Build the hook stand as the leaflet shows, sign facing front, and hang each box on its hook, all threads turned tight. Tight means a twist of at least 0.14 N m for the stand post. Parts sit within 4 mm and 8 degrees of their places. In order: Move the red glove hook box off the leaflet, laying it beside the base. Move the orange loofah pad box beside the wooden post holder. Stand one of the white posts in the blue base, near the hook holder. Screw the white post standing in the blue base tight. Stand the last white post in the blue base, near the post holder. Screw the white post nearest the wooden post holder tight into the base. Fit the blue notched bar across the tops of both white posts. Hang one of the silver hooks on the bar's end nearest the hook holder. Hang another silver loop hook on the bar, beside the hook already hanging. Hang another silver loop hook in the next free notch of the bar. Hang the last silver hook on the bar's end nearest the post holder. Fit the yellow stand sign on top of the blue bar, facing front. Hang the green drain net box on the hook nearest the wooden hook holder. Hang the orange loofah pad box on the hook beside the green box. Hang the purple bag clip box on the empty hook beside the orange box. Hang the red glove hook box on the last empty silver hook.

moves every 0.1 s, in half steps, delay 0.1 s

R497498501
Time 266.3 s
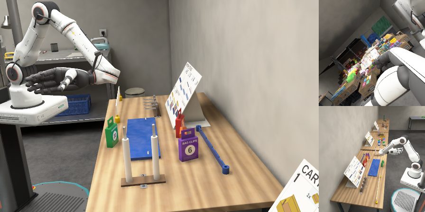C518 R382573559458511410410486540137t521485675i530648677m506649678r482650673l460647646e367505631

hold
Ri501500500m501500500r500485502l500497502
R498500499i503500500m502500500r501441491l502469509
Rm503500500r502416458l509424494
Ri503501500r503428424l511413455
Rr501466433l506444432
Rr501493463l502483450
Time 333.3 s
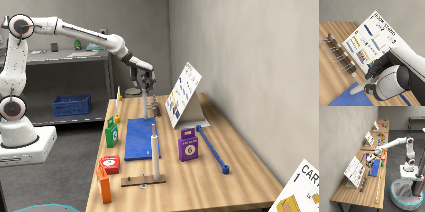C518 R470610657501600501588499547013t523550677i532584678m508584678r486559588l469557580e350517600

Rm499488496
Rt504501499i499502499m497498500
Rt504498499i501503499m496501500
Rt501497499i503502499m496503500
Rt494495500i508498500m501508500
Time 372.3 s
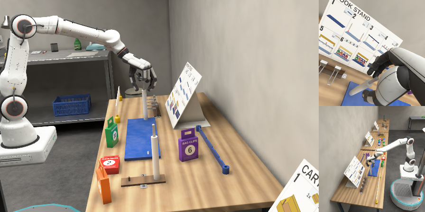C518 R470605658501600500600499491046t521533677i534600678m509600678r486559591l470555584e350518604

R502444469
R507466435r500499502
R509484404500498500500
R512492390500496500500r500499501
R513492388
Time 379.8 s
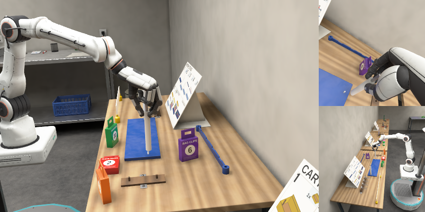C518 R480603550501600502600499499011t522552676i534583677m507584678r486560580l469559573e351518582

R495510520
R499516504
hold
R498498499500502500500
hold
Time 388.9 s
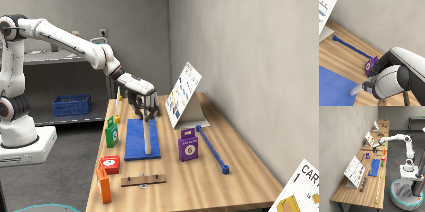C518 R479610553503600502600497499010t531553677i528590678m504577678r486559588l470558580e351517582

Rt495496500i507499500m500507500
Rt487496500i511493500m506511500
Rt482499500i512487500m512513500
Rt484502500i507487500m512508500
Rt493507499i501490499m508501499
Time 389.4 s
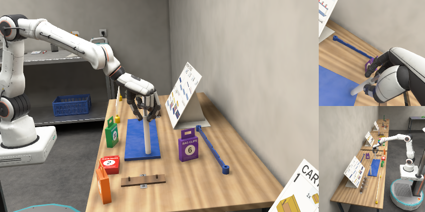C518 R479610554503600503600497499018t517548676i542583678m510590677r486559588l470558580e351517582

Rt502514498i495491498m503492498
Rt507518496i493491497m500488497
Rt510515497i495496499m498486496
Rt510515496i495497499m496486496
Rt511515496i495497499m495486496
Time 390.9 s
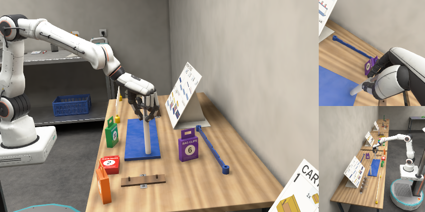C518 R479610554503600503600497499012t531552677i528590678m503579678r486559588l470558580e351517582

R499500502t491496500i509496500m504509500
Rt483498500i512489500m510512500
Rt482500500i510486500m512511500
Rt489504499i504489499m509504499
Rt498511498i497491498m504495498
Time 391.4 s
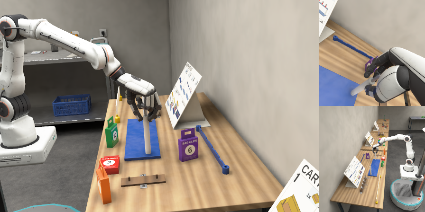C518 R479611554503600503600497499016t514549676i543580678m512592678r486559588l470558580e351518582

Rt505517497i493491498m501489497
Rt507519496i493492498m499488497
Rt510516496i496497499m498487496
Ri496498499m496486496
Rt511516495i496498498m495486496
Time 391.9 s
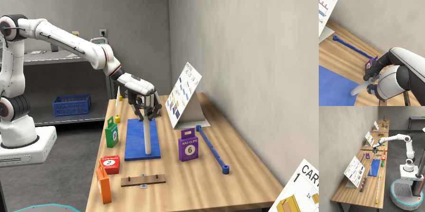C518 R479610554503600503600497498009t514553676i538575677m516590678r486559588l470558580e351517582

Rt511517495i495498498m494485496
Rt511518494i494497497m494485496
Rt510519494i493496497m495485496
Rt509519493i493495496m496485496
Rt507520493i493493496m498485496
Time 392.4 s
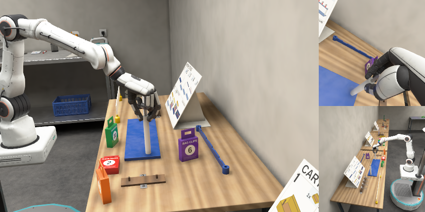C518 R479610554503600503600497499012t524552677i533585678m507584678r486559588l470558580e351517582

Rm499486496
Rt504500500i499502500m497497500
Rt503497499i502504499m495500500
Rt500496499i504503499m496503500
Rt493496500i508499500m501507500
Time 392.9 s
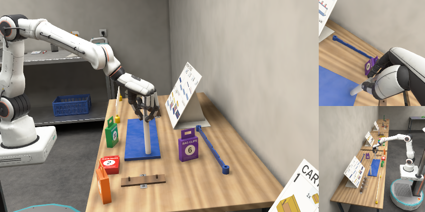C518 R479610554503600503600497499011t532552677i528590678m502578678r486559588l470558580e351518582

Rt485497500i511492500m508512500
Rt481500500i511487500m513512500
Rt486502500i506488500m511507500
Rt495508499i500491499m507499499
Rt504515497i494491498m502491497
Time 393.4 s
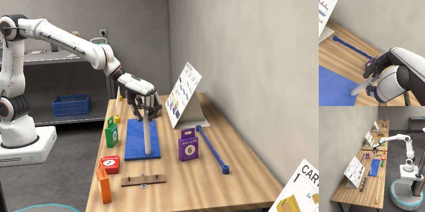C518 R479611554503600503600497499016t513549676i543580677m513592678r486559588l470558580e351518582

Rt507519496i492491498m499488497
Rt510516496i495497499m498486496
Rt510515496m496487496
Rt511516495i496498498m495486496
Rt511516495i495498498m494486496
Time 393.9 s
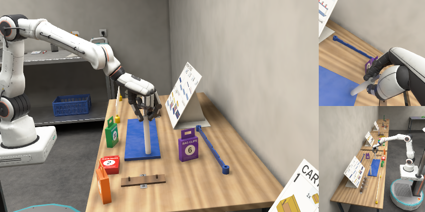C518 R479610554503600503600497499010t515552676i538577678m515589678r486559588l470558580e351517582

Rt511517494i494497497m494485496
Rt511518494i494496497m495485496
Rt510519493i493495496m496485496
Rt508520493i494493496m498485496
Ri495492496
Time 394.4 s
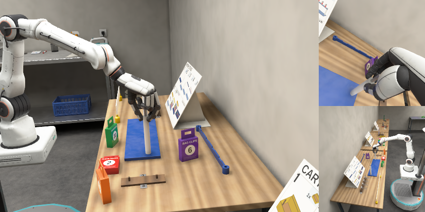C518 R479610554503600503600497499012t525551677i532586678m507583678r486559588l470558580e351517582

Rt503502500i498502500m498497500
Rt503499500i500504500m495499500
Rt502498500i502504500m495500500
Rt497496499i506500499m498504499
Rt488496500i510495500m505510500
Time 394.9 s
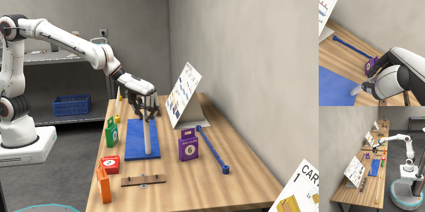C518 R479611554503600503600497499013t532551676i529592678m501579678r486559588l470558580e351518582

Rt482498500i512489500m511513500
Rt483501500i508487500m513510501
Rt491506499i503489499m509502499
Rt500512497i496491498m504494498
Rt506518496i493491498m500488497
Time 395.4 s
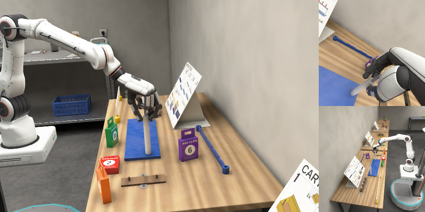C518 R479611554503600503600497499012t512551676i542577677m515591677r486559588l470558580e351518582

Rt510516497i494496499m498486496
hold
Rt511516496i496498499m496487496
Rt511516495i496498498m494486496
Rt512517494i494498497m494485496
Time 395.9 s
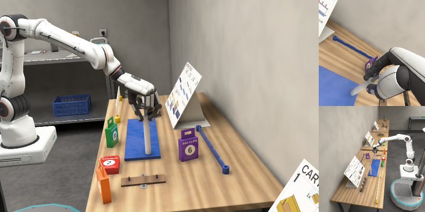C518 R479610554503600503600497499010t515552677i537578678m515589678r486559588l470558580e351517582

Rt512518494i494497497m494485496
Rt510519493i493496496m495484496
Rt508520493i493494496m496485496
Rt506520493i494492496m498486496
Rt504502500i497501500m498495500
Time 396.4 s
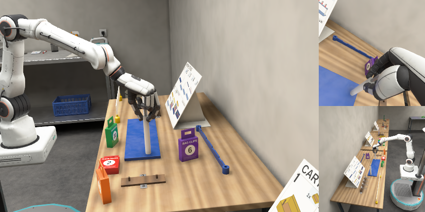C518 R479610554503600502600497499011t528552677i530587678m506581678r486559588l470558580e351518582

Rt503500500i500503500m496498500
Rt503498499i502504500m496500500
Rt499497499i504502500m497502500
Rt492496500i508497500m503508500
Rt484497500i511491500m509512500
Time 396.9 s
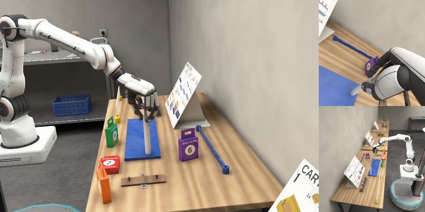C518 R479611554503600503600497499013t532551676i530592678m501579678r486559588l470558580e351518582

Rt482500500i510487500m513512500
Rt487503499i505489499m510506499
Rt497509498i499490498m506497498
Rt504516497i494491498m501490497
Rt507519496i493492498m499487497
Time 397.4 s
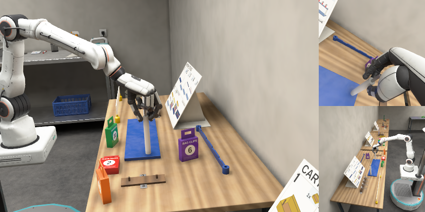C518 R479611554503600503600497499010t513552675i541576677m515591677r486559588l470558580e351518582

Rt510516497i495497499m498487496
Rt511515496i496498498m496487496
Rt511516495i496498498m495486496
Rt512516494i495498497m494486496
Rt511517494i494497497m495485496
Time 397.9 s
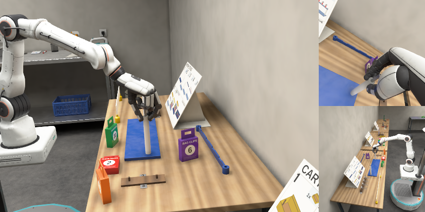C518 R479610554503600503600497499011t516552677i537579678m513589678r486559588l470558580e351517582

Rt511518494i493496497m495484496
Rt509520494i493494497m496485497
R497500501t507520494m497486497
Ri496491496m499487496
Rt504501499i499502499m497497499
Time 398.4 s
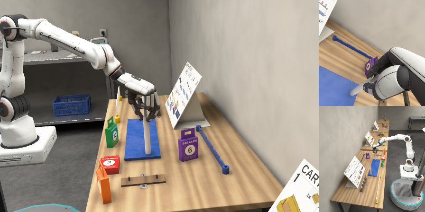C518 R479610554503600502600497499011t528552677i529587678m506581678r486559588l470558580e351517582

Rt504498499i501504499m495499500
Rt502497499i502504500m496501500
Rt495496500i506500500m500506500
Rt487496500i511493500m506511500
Rt481499500i512487500m512513500
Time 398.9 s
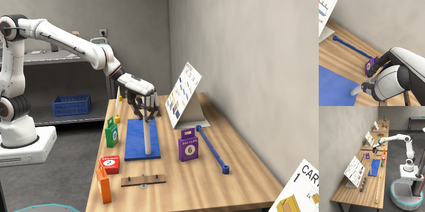C518 R479611554503600503600497499015t531550676i531592678m501580678r486559588l470558580e351518582

Rt484502500i508487500m512509500
Rt493507499i501490499m508501499
Rt502514498i495491498m503492498
Rt507518496i492491497m500487497
Rt510516497i495496499m498486496
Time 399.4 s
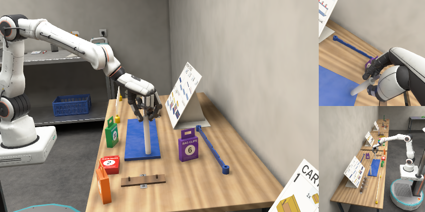C518 R479611554503600503600497499009t513553676i540575677m516590677r486559588l470558580e351518582

Rt510515496i496498499m496487496
Rt511516495i496498498
Rt511516495i495498498m494486496
Rt512517494i494497497m494485496
Ri493497497m494484496
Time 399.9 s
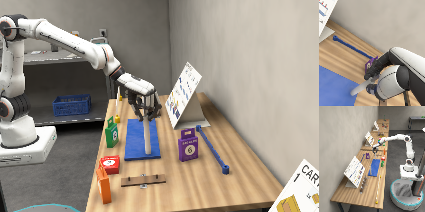C518 R479610554503600503600497499011t517552677i536580678m512588678r486559588l470558580e351517582

Rt510519493i493495496m496484496
Rt507520493i494493496m497485496
Ri495492497
Rt504502500i497501500m498496500
Rt504499500i500504500m496499500
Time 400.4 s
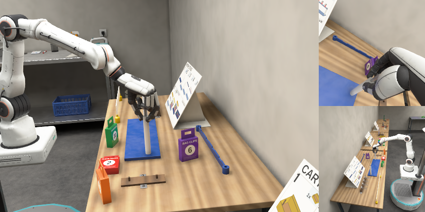C518 R479611554503600502600497499010t529552677i529588678m505580678r486559588l470558580e351518582

Rt503498499i502504499m496500500
Rt498497499i505501499m498503499
Rt490496500i509496500m503509500
Rt483497500i512490500m510512500
Rt482500500i510487500m513511500
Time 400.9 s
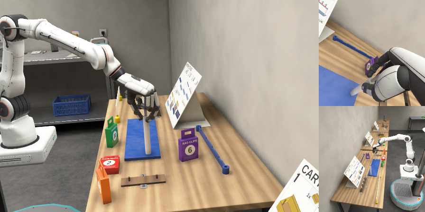C518 R479611554503600503600497499016t529549676i533591677m502582677r486559588l470558580e351518582

Rt489504499i504489499m510504499
Rt499511498i497491499m504496498
Rt506518497i493491498m500489498
Rt507519496i493492498m499488497
Rt510515497i496497499m498487497
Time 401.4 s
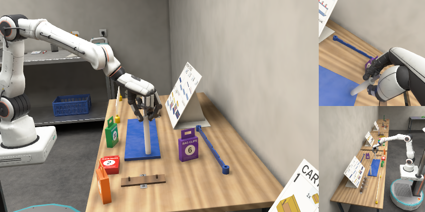C518 R479610554503600503600497499009t513553676i539575677m515590678r486559588l470558580e351517582

Rt511515496i496497499m496487496
Rt512516495i496498498m495486496
Rt512516494i494498497m494486495
Rt512517494i494497497m494485496
Rt511518493i493496496m495484496
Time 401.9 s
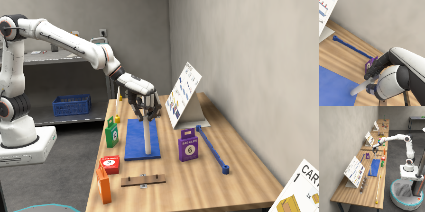C518 R479610554503600503600497499012t519552677i536582678m511587678r486559588l470558580e351517582

Rt508519494i493494497m497485497
Rt506520494m498486497
Ri495491497
Rt503501499i499503499m496498499
Rt503498499i501504499m495500500
